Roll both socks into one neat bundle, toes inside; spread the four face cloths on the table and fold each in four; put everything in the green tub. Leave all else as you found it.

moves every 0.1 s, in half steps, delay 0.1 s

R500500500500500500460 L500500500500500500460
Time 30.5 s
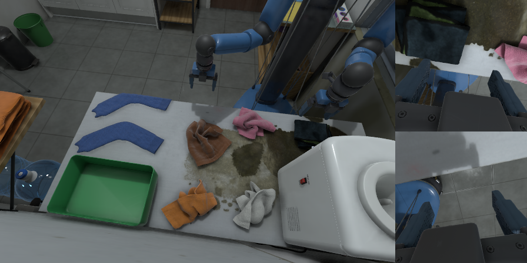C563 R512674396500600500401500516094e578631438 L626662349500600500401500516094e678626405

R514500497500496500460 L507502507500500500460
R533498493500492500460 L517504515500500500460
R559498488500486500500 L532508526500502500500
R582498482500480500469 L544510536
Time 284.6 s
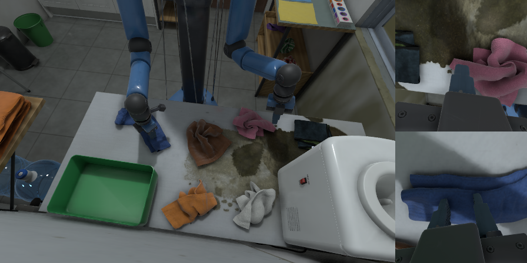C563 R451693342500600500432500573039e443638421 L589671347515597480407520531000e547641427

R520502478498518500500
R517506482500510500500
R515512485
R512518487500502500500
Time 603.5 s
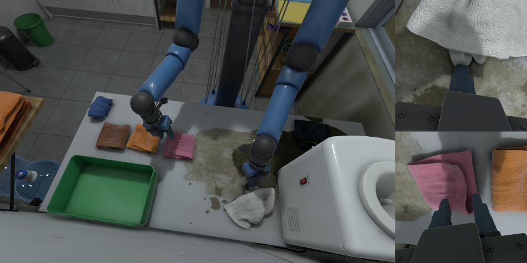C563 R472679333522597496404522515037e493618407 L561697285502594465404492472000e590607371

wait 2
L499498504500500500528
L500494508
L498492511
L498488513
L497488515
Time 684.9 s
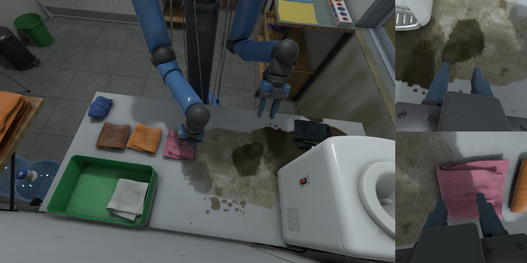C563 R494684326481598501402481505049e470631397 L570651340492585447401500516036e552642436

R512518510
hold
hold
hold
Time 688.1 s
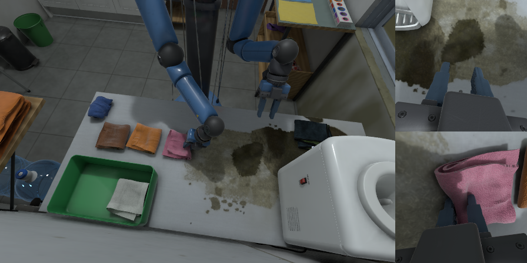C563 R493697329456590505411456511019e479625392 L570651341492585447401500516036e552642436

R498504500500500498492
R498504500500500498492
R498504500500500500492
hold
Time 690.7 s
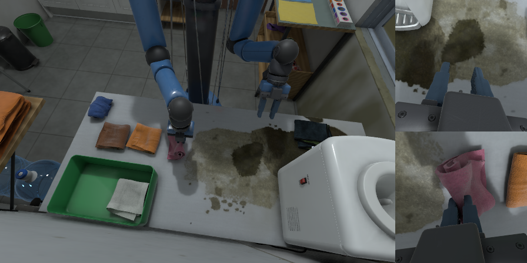C563 R487677327495600500401495509011e464634401 L570651340492585447401500516036e552642436

R499494496500496500500
R496486493500488500500
R492476489500478500500
R489466484500470500500
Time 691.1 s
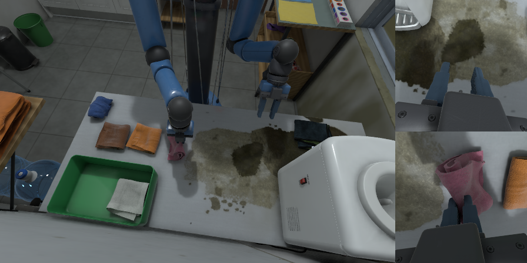C563 R487675326495600500400495503011e464633400 L570651340492585447401500516036e552642436

R488460480500464500500
R488460480498464502500
R489464484497464507500
R491470487494464511500
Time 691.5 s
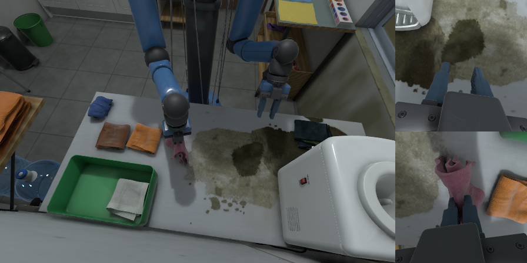C563 R484667322494600498403494477011e464632397 L570651340492585447401500516036e552642436

R493474487493466514500
R493474487491466514500
R493472487491466514500
R494472489491466514500
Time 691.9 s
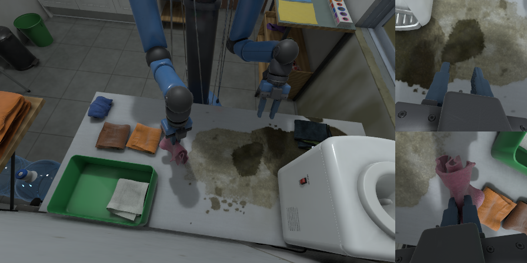C563 R482661319486598489413482453011e466631396 L570651340492585447401500516036e552642436

R495472487493466514500
R493474487493466514500
R491474485490466512500
R489472484490466512500
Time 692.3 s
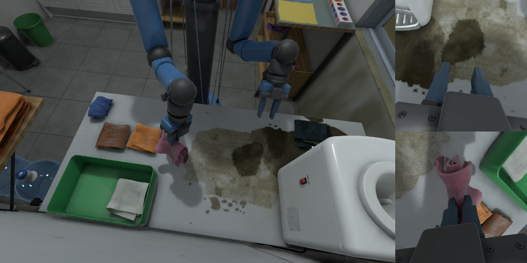C563 R481655316480596479431471434010e467631397 L570651340492585447401500516036e552642436

R486470478490466510500
R482470473489466508500
R477468468487466507500
R475468466487464507500
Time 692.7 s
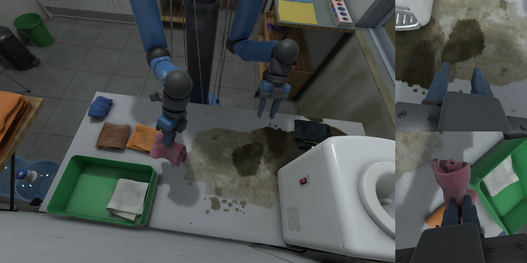C563 R478649311481592466452461422010e466632398 L570651340492585447401500516036e552642436

R473468467489464506500
R471470465489466506500
R468472462489468504500
R459476459491472504500
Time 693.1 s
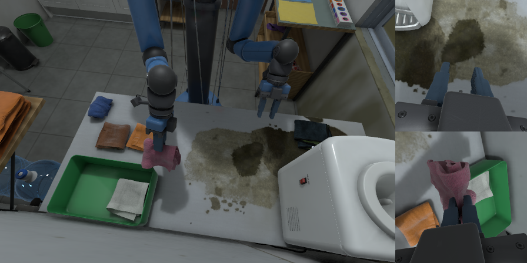C563 R471642303487588454475452416010e462632397 L570651340492585447401500516036e552642436

R446482456495482503500
R438488453498492500500
R433494452502498500500
R431496450504500499500
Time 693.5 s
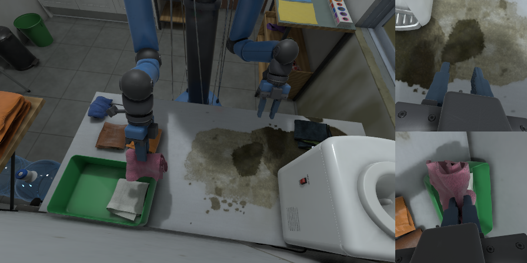C563 R459639293492586450486450415010e457630392 L570651340492585447401500516036e552642436

R431496452
R431496452502500500500
R441498459
R453496469502500500500
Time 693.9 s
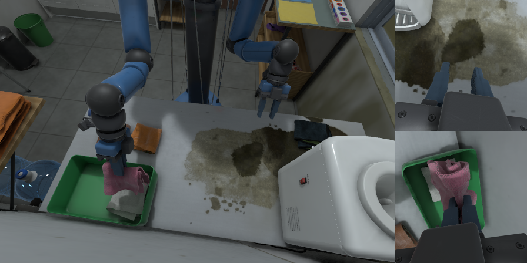C563 R444638283492588453485452413010e450624383 L570651340492585447401500516036e552642436

R472498481
R488498492
hold
hold
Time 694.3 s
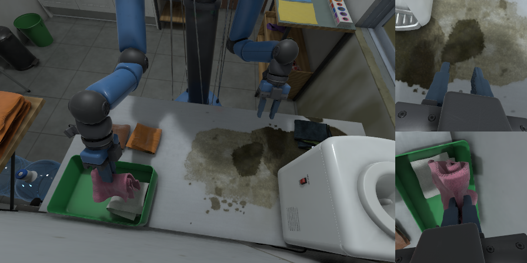C563 R439638279493588453485453413010e447620379 L570651340492585447401500516036e552642436

hold
hold
hold
hold
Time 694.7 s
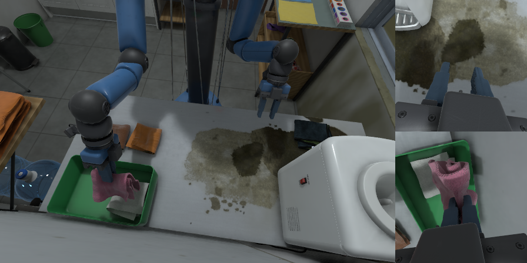C563 R439638279493588453485453413010e447620379 L570651340492585447401500516036e552642436

hold
hold
hold
hold
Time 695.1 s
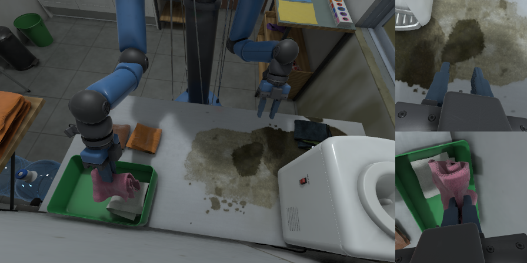C563 R439638279493588453485453413010e447620379 L570651340492585447401500516036e552642436

hold
hold
hold
hold
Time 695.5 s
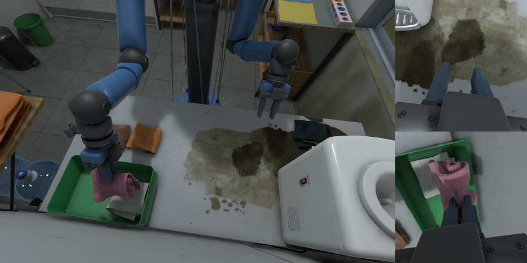C563 R439638279493588453485453413010e447620379 L570651340492585447401500516036e552642436

R498512498
R495526495502498500500
R492542489
R489552486502500502500
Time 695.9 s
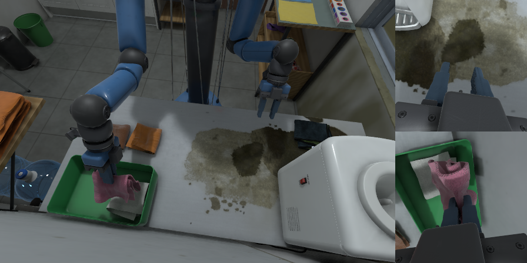C563 R438642278493588454485453413010e447620379 L570651340492585447401500516036e552642436

R491558484
R494556479498500500500
R495546466496500501500
R493534454494500501500
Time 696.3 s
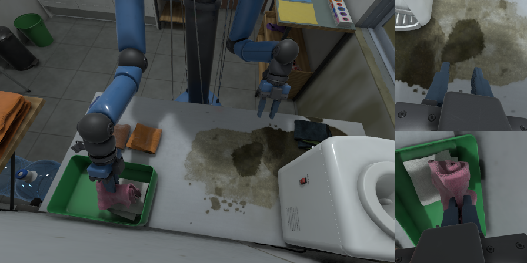C563 R436656272492588454485453413010e446619378 L570651340492585447401500516036e552642436

R491524447494500501500
R491520443494500501500
R493518442494498501500
R492518449494498501500
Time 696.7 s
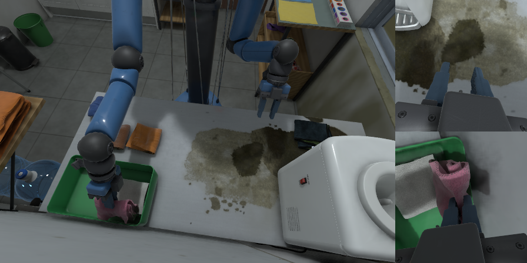C563 R434660262492587451486450414010e445613372 L570651340492585447401500516036e552642436

R496522468
R498524488
R500516498
hold
